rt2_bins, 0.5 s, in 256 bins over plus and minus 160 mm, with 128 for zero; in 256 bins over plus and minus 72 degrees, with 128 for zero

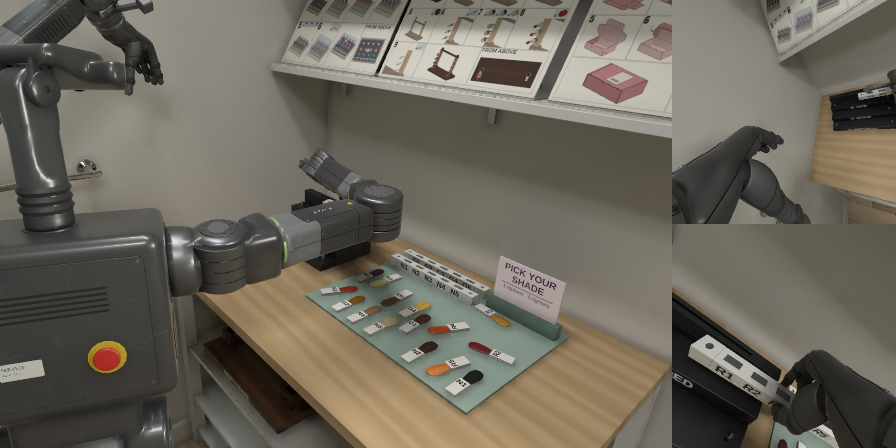R 503 -642 146, 7 -20 -98, 35 -91 22, 11, tips 15 29 124, 16 65 125, 7 45 63, -10 43 56, -22 42 51. L 512 -123 508, 7 -4 -100, -86 50 -8, 96, tips 15 12 123, 21 -106 124, 4 -106 125, -13 -107 122, -28 -104 102. Base. Camera -660 -179 650, 87 -30 -39, -31 -95 3

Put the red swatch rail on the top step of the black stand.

0 222 166 142 125 127 128 255 128 128 128 128 128 128 128 128 128 128 128 128 128 128 128 128 128 128 128 128 128 0 128 128 128 128 128 128 128 128 128 128 128 128 128 128 128 128 128 128
